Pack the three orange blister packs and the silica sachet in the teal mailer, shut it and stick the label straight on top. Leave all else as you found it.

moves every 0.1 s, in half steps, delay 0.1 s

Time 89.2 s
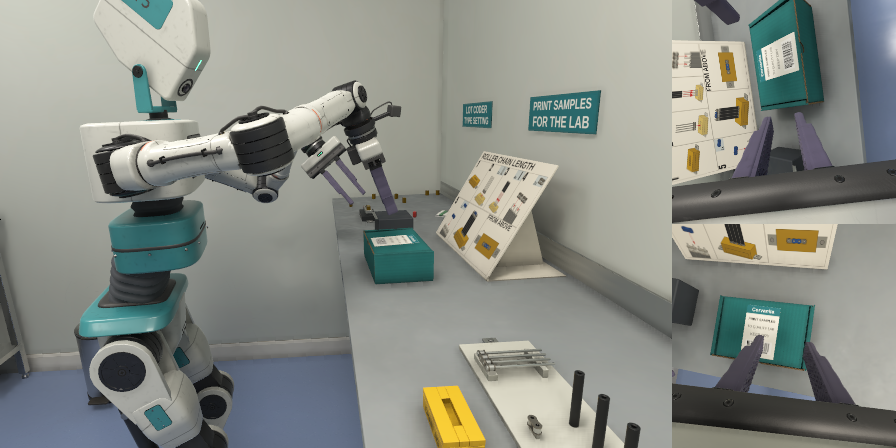C514 R533549491533592519507518402069e475506415 L516553540561576477422562495033e440552600

R500500500
hold
hold
hold
hold
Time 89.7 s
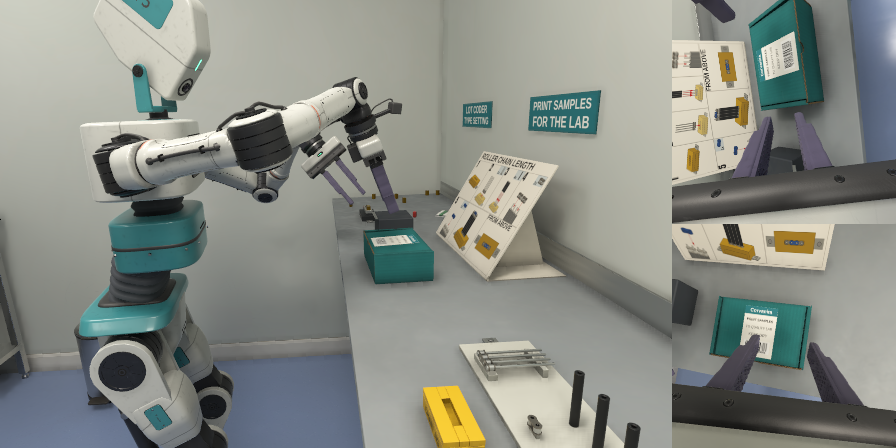C514 R534548490533592519507518402070e475504414 L516553540561576477422562495033e440552600

hold
hold
hold
hold
hold
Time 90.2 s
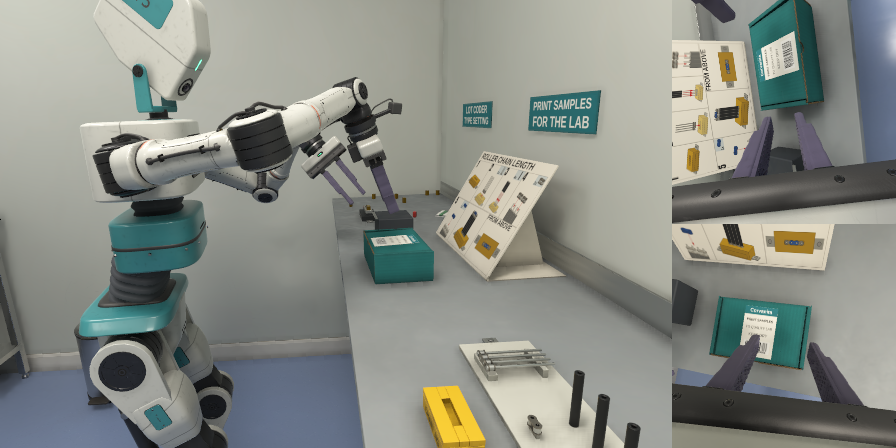C514 R534548490533592519507518402070e475504414 L516553540561576477422562495033e440552600

done
